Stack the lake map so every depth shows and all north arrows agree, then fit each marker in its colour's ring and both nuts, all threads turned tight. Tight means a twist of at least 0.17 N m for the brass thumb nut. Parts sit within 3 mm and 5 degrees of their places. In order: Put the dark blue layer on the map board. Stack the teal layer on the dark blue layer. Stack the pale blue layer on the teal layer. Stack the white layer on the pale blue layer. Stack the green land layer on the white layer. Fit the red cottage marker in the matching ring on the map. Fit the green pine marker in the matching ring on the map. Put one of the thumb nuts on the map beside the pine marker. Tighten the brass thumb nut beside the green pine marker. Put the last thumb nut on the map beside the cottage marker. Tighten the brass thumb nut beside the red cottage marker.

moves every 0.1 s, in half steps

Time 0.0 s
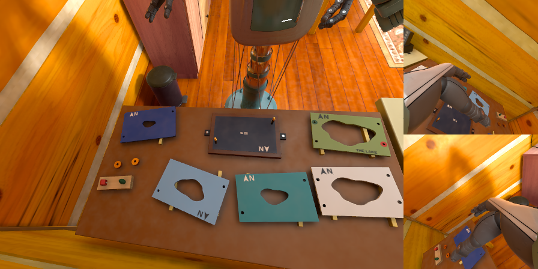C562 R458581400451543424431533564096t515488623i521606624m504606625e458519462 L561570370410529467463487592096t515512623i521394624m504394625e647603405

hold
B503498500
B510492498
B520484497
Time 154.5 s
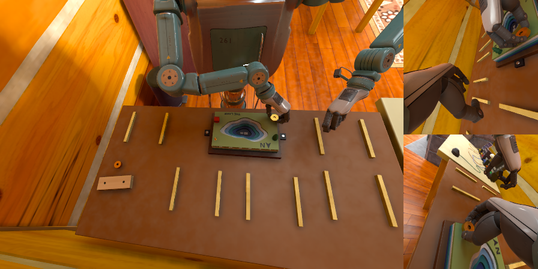C562 R558664350500600500578500437022t514529624i523565625m506567625e465618363 L597647325506589454578524558028t516483607i516424607m506457574e659587410

R499498496498590499500t503522493
R497498497498590501500
R497498497499590502500e575512522
R495500497499590502500
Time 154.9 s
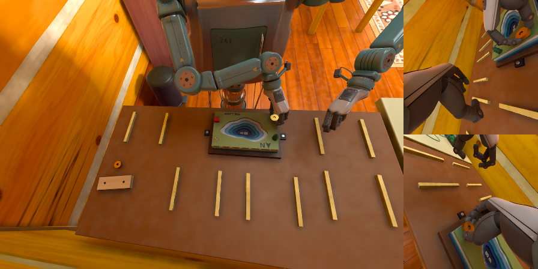C562 R558664350500600500524500403022t512529624i524564624m507568625e479624368 L597647325506589455578524558028t516483607i516424607m506457574e659586410

R495498497499584502500t506521493i499492498m499487495
R492498498499556502500
Rt510520494i498494499
Rt512519494i498495499
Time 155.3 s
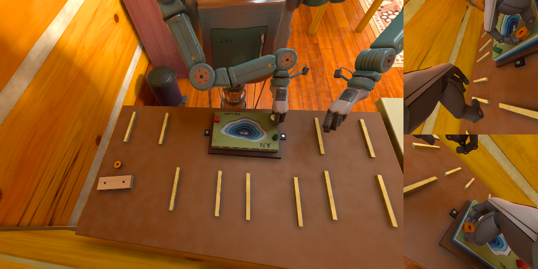C562 R559664350500600500485500401021t508530623i525563624m508568625e489626373 L597648325506589455578524558028t516483607i516424607m506457574e659586410

hold
Rt509514497i498497499m498490497
Rt503505499i499499499m499497499
Rt499500500i500501500m500501500
Rt499499500i500501500m500501500
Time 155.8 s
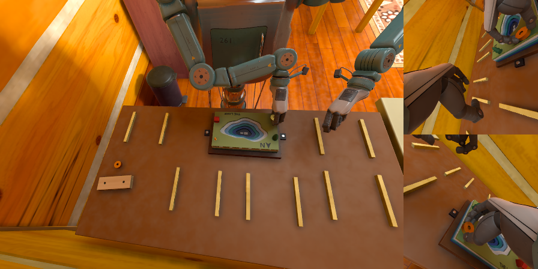C562 R558664350500600499485499401025t509528624i525565625m508570626e489625373 L597647325506589455578524557028t516483607i516424607m506457574e659586410

Rt500498500i500502500m500501500
Rt500498500i499502500m500502500
Rt501494500i499506500m500505500
Rt503492500i499509500m499506499
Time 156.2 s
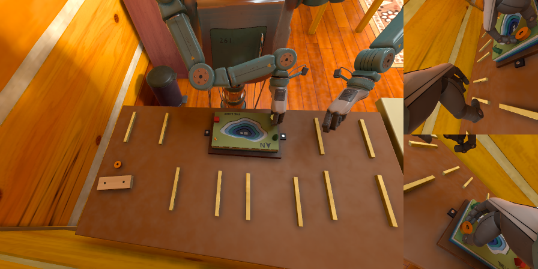C562 R557664350500600500483499401033t509524624i524570625m508574626e489625373 L596647325506589455578524557028t516483607i516424607m506457574e659586410

Rt505494500i499508500m499502499
Ri499504500m499500500
Rt503499500
Ri500499500
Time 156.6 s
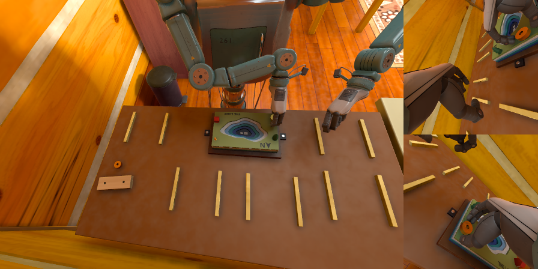C562 R557664350500600500484500401041t514519624i523575625m507575625e489625373 L597647325506589455578524557028t516483607i516424607m506457574e659586410

R500500500500492500500m499500500
R500500500500458500500e460488477
R500502500502420501500
R498502499502400501500
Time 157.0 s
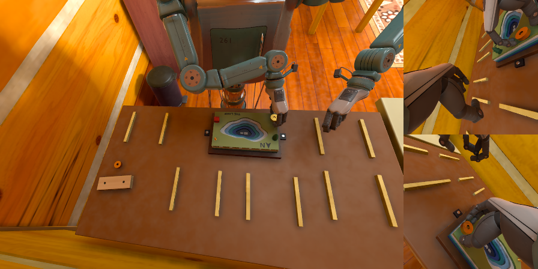C562 R558664350499600500522500403041t514519624i524575625m506575625e482623369 L597647325506589454578524557028t516483607i516424607m506457574e659586410

R498500499500394500500e410470464
R500498500501394498500
R500498500502394499500
R500500500502398499500
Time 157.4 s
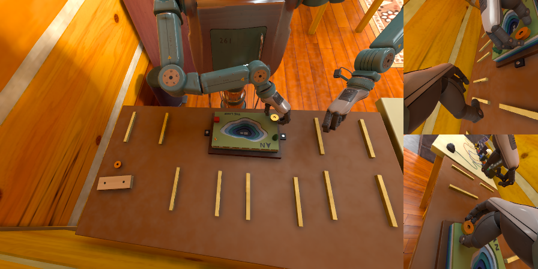C562 R557664350499600500584501446041t515519624i524575625m506575625e465617363 L597647325506589454578524557028t516483607i516424607m506457574e659587410

R498500499501402498500
R501500498501408498500
R501498496501414498500
R502498499501414498500
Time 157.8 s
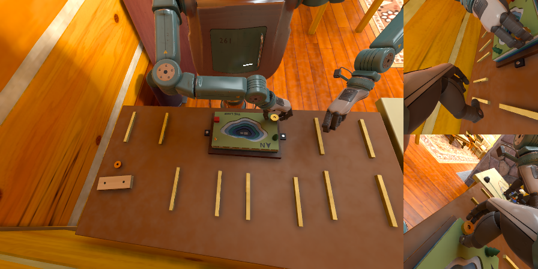C562 R557664350499600499600501508041t514519624i524575625m506575625e463609360 L597647325506589454578524558028t516483607i516424607m506457574e659587410

R501498498501412498500
R502498501500408500500
R502500501500402500500
R501500502500404500500
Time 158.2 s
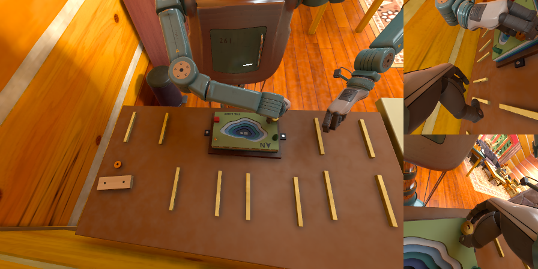C562 R557664350500600500572500569041t514519624i524575625m506575625e477609361 L597647325506589455578524558028t516483607i516424607m506457574e659587410

R499498502501438498500
R499498502500476500500
hold
hold
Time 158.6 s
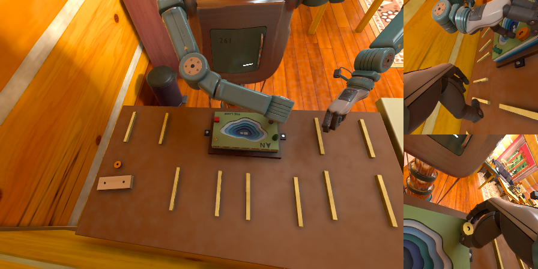C562 R557664350501600500558500582041t514519624i524575625m506575625e486608362 L596647325506589454578524557028t516483607i516424607m506457574e659587410

hold
hold
R499502498
R499504496
